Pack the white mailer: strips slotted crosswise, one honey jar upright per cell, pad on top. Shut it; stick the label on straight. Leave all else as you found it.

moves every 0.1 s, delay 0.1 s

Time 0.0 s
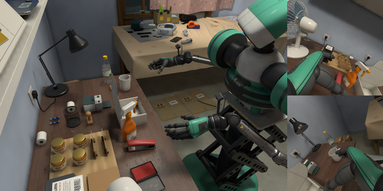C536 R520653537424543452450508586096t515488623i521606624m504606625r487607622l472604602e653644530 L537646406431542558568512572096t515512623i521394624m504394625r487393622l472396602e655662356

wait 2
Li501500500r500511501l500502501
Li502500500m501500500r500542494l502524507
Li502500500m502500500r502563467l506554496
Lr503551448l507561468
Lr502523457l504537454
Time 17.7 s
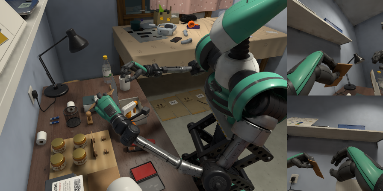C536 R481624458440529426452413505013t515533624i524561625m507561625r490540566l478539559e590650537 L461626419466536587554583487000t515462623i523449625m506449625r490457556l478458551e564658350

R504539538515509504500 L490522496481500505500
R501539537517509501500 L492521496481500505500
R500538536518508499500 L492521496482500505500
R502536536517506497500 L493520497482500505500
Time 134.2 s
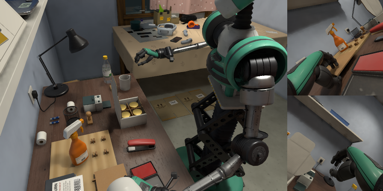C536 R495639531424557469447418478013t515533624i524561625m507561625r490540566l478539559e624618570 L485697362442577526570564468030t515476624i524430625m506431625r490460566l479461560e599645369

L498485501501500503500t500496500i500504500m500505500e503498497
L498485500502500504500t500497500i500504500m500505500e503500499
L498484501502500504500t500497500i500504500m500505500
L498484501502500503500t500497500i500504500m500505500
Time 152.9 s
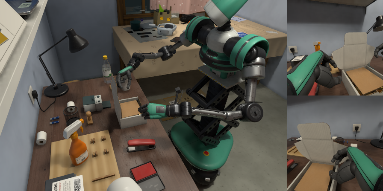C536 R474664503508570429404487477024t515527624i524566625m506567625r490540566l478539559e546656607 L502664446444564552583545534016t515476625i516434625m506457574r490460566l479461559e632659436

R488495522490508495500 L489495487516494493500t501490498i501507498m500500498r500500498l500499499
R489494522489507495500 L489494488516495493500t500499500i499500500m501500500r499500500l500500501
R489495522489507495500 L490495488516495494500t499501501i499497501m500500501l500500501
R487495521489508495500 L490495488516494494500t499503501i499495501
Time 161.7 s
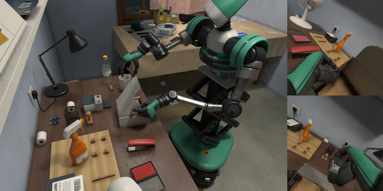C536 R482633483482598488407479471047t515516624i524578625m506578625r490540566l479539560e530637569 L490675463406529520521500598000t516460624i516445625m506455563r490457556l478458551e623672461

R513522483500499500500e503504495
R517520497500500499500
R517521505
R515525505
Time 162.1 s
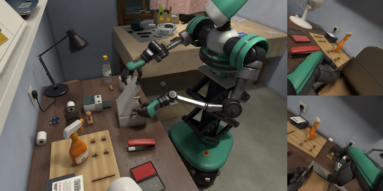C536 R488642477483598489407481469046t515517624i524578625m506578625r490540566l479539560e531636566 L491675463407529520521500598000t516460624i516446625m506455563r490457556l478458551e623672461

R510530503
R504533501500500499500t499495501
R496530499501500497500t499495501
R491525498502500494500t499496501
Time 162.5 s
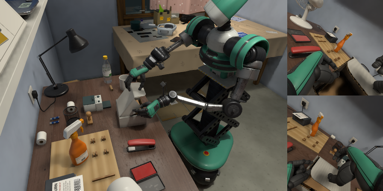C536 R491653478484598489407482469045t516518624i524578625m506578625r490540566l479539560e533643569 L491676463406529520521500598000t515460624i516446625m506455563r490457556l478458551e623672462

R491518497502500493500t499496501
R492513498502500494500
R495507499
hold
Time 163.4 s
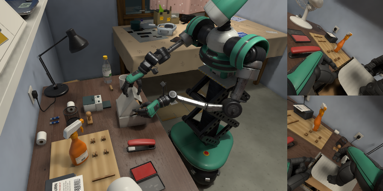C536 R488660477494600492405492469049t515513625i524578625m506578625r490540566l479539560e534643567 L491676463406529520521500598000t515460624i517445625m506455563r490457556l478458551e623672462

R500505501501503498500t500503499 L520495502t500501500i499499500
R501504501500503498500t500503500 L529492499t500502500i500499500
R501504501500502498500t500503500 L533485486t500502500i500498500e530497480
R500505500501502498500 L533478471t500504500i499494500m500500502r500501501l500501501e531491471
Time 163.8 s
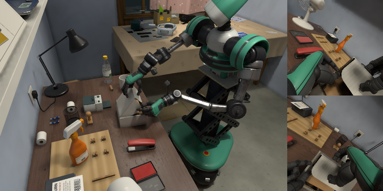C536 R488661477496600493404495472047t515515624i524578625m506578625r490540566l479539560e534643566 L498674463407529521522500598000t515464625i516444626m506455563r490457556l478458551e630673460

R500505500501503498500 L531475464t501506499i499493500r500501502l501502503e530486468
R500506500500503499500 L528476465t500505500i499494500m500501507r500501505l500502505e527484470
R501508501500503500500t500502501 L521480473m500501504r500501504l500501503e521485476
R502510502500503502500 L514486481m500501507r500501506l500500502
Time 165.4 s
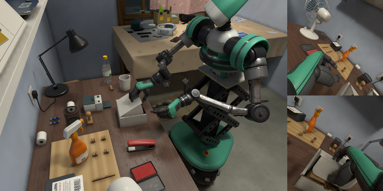C536 R494673479467594487409465479048t515515624i524578625m506579626r490540566l479539560e539653575 L516660445407529521522500598009t515470624i515436626m507457574r490460566l478461560e647665443

R500504500499500502500 L500493506498499497500
R501506500499500504500t501504500i500499500m500498499 L501485514496499493500
R502506501499500504500 L503475522494499489500
R502505501499500504500 L504469527492500486500
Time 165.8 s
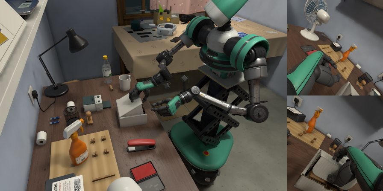C536 R495674479464592487410462479048t515515624i524578625m506579625r490540566l479539560e540654576 L516658448408534519521502598009t515470624i515436626m507457574r490460566l478461560e644665443

R502505501499500504500 L505467526491502484500t500501500e465492492
R502505500499500503500 L506468522492505483500e464487490
R502504500499500503500t501503501m500497500 L508471515493508483500
R502503501499500503500 L509475508495511483500
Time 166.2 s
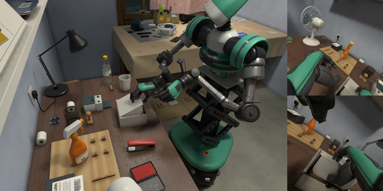C536 R495676480460590485412457480047t515516624i524578625m506579625r490540566l479539560e540655577 L519645458418555516525508597010t515471624i515436626m507457574r490460566l478461560e631662440

R502503501499500503500 L510479500496514485500
R503503500500500503500t500503500 L509483493497515487500
R503503500500500503500i500498500m500497499 L509489487497516489500
R503503500499500503500m500496499 L510493484497517490500
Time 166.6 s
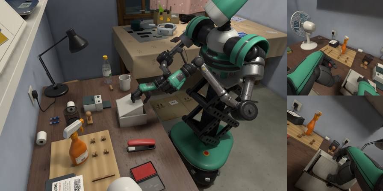C536 R496676480456588484414453480047t515517625i524578625m506579626r490540566l479539560e541656578 L523637459436573525544508589010t515471624i515436626m507457574r490460566l478461560e625655435

R503503501t500502499 L510498483497518492500
R504504501499500502500 L510502484497517494500
R506504501 L508505487497513496500
R508503502500500500500 L505505491498509498500e514493493
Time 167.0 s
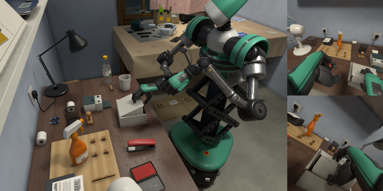C536 R497677480453586483416450480048t515516625i524578625m507579625r490540566l479539560e542657579 L528637453453581535566505575010t515471624i515436626m507457574r490460566l478461560e631650428

Rt500501500 L502503496
Rt500498500 L501501499500501500500
R501501500i500498500m500495499
hold
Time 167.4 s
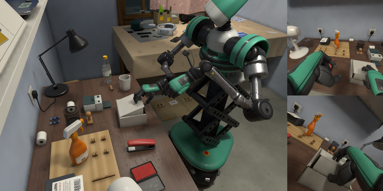C536 R499678481452586483416450480046t515517624i524578625m507579625r490540566l479539560e542657579 L530638451458583538572505569010t515471624i515436626m507457574r490460566l478461560e635648426

R502502500500500499500
R505505502501500497500m499495500
R508509504501499495500
R508513505501499495500i500501500e500501505
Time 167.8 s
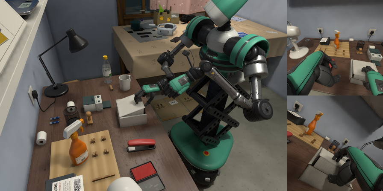C536 R501679481455588484415452480046t515516624i524577626m506577625r490540566l479539560e543658579 L530638451458583538572505570010t515471624i515436626m507457574r490460566l478461560e635648426

R506516504501500495500m500497499
R503515502501500495500
R502513501501500496500
R502508500
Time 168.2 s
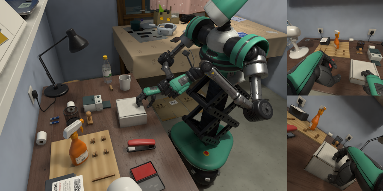C536 R503686482461591485412458478046t515516624i524577626m506576625r490540566l479539560e544659581 L530638451458583538572505570010t515471624i515436626m507457574r490460566l478461560e635648426

hold
Rm500499500
R500501500
hold
Lt500504501i500494501m499500504
Rm500499500 Lt499516502i501481502m499496521
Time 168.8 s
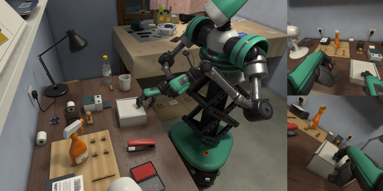C536 R504687482462591485411459478046t515516624i524578626m506577625r490540566l479539560e544659581 L530638451458583538572505570010t515471625i515435626m507457574r490460566l478461560e635648426

Lt500530501i504469501m498475543
Lt500535498i506468498m499451545
Lt501526496i506478496m500444527
Rm500499500 Li505489497m502465507
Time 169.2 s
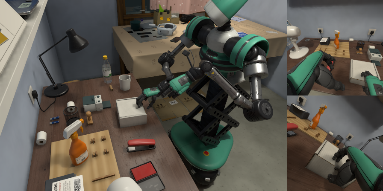C536 R504687482462591485411459478046t515516624i524578626m506577625r490540566l479539560e544659581 L530638451458583538572505570077t515504625i520401626m504422623r490460566l478461560e635648426

Lm502481500
hold
Rm500500501
Rt500501501i500498500m500498501 L500500499t500494502i500502501m500501500
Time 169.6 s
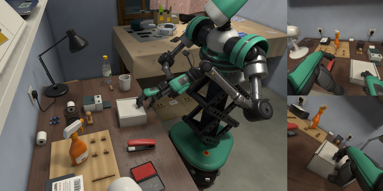C536 R504687482462591485411459478046t515516624i524578626m506577625r490540566l479539560e544659581 L530638451458583538572505570096t515512623i524394624m506394626r490460566l478461560e635648426

R500493501t500505500i500495500m500495500 L498503493497500501500t500487502i500508501m500508500
R500484502i500495500 L494507484494500502500t500484501i500512501m500512500
R498476507499498498500t500505500i500494500m500494500 L490512472491500505500t500488500i500512500m500511500
R496473514498496496500t500504500i500494500m500495500 L487516462487500507500t500491500i500511500m500511500
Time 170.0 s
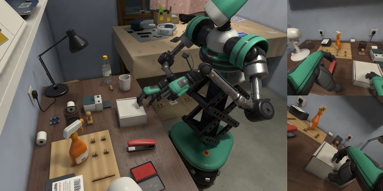C536 R504683483462591485411460478037t515520624i524573626m506573625r490540566l479539560e544659581 L528640446456584533572510569079t516498625i523405626m506403626r490460566l478461560e636648426

R492479523495493493500t500504500i500494500m500495500e491489535 L485519457485499508500t499489500i500511500m500512500
R487488530493490490500t500504500i500494500m500495500 L484521455484499508500t500486500i500511500m500512500
R484494534492488489500t500504500i500494500m500495500 L484522454484499508500t500488500i500511500m500512500
R484495534492487489500t500504500i500494500m500495500 L483522453484499508500t500491500i500512500m500512500
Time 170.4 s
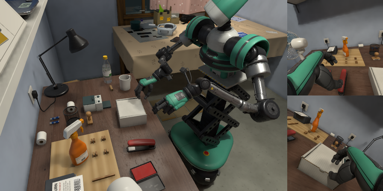C536 R500676493475593474410468470026t515525624i524565626m506566625r490540566l479539560e540654594 L521649427447583515569533565051t515484625i523419626m506418626r490460566l478461560e642648426

R484495534492487489500t500505500i500494500m500495500 L483522453483499509500t500491500i500512500m500513500
R485495534492488488500t500505500i500494500m500495500 L484522453483499509500t500491500i500511500m500512500
R484496534492488488500t500505500i500494500m500495500 L484523453484499509500t500497499i500503499m500502499l501500499
R484496533492488488500t500505500i500494500m500495500 L483523453484499509500i500502500m500502500l501500500
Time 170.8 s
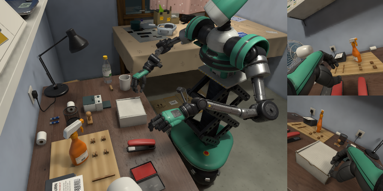C536 R495674507497592461412479457013t515530624i524558626m506560625r490540566l479539560e541646616 L513658406437577495563555555025t515474625i524433626m506433626r490460566l478461560e643651428

R484496532492488489500t500505500i500494500m500495500 L484523455484499508500t500500499i500501500m500501500
R484496530493489490500t500505500m500495500 L485521457485499508500t500492499i500505499m500506499r500500499l500500499
R487497525494492491500t500505500m500495500 L488517465488500506500t501486497i499508498m500508497r500500497l500500497
R491498517496494494500t500505500m500496500 L491513476491500505500t500500501i500501500m500501500r500500501l500501500
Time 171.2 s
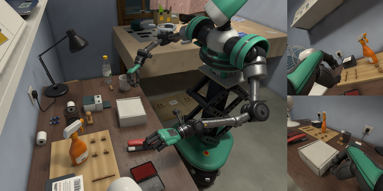C536 R489672519518587453418487445001t515536625i524552626m506554626r490540566l479539560e543635629 L506666386429567479556572541019t515470623i523436625m506436625r490460565l479461559e636655432

R495499509497497497500t500505500 L495506487495499503500t500502501i500499501m500500501r500500501l500500501
Rt500502499i499498499m500499499 L498502495t499506502i501496501m500497502
R500500501500500499500t500507497i499496498m500496498r500500499l500500499
Rt501513495i498493497m500493497r500500497l500500497e498496501 Li500499500m500499500
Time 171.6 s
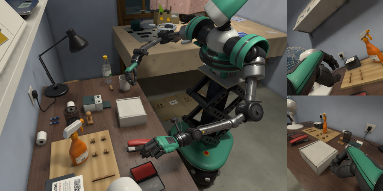C536 R488672522523584451419488442000t515540624i524550626m506551625r490540566l479539560e543633631 L504669381427563475553576537018t515470624i524436625m506436625r490460566l479461559e631656434

Rt501515494i498493497m499493496
Rt500505499i499497499m500498499r500500497l501500497 L500500500
Rt500502500i500499500m500499500r500500497l501501498
Rr500500497l500500498
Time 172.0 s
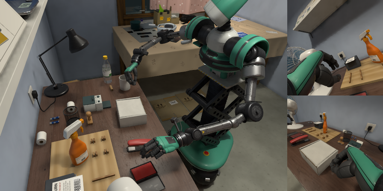C536 R488672522524584451419489442000t515542624i524550625m506549625r490540562l479539556e543632631 L504669381427563475553576537020t515471624i523436625m506436625r490460566l479461559e630656434

Ri499498499r500501498l500501498
Rt500503499i499498499 L501499500
Rm500499499r500501500l500501500
Rl500500501
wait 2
B501502499
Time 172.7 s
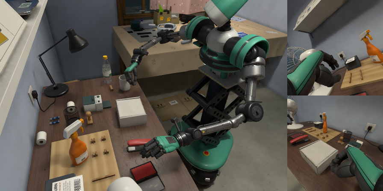C536 R488672523524584451419489442000t515541624i524550625m506550625r490541560l478541555e543632631 L504668381427563475553576537020t515471624i523436625m506436625r490460566l479461559e631656434

B505508494
B511518487
B517529479
B523539472
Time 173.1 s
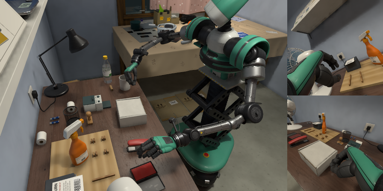C536 R487671521522584450418488444000t515541624i524550625m506550625r490541560l478541555e544632628 L500668380426563476554576535020t515471624i523436625m506436625r490460566l479461559e628656429

B529547466
B532552462
B534554460
B534555459
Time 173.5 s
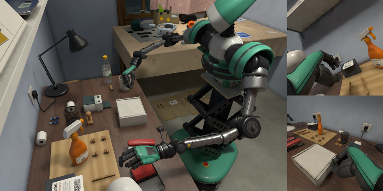C536 R483672511517584448413489453000t515541624i524550625m506550625r490541560l478541555e550632614 L481668369424563484557576530020t515471624i523436625m506436625r490460566l479461559e615656408

B533554461
B531550464
B527543469
B521534474
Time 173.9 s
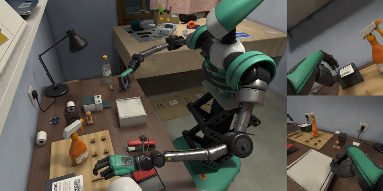C536 R477671502511584447408489463000t515541624i524550625m506550625r490541560l478541555e555632597 L459669361423563493560576524020t515471624i523436625m506436625r490460566l479461559e596656385

B515525482
B508514490
hold
hold
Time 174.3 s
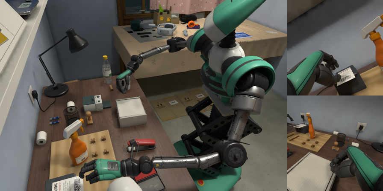C536 R474672499509584447406489467000t515541624i524550625m506550625r490541560l478541555e557632588 L450669359423564497562576521020t515471624i523436625m506436625r490460566l479461559e586656374

hold
hold
hold
hold
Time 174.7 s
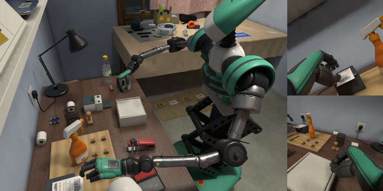C536 R474672499509584446406489467000t515541624i524550625m506550625r490541560l478541555e557632588 L450668359423563496561576521020t515471624i523436625m506436625r490460566l479461559e586656374

hold
hold
L497508501
L494517501
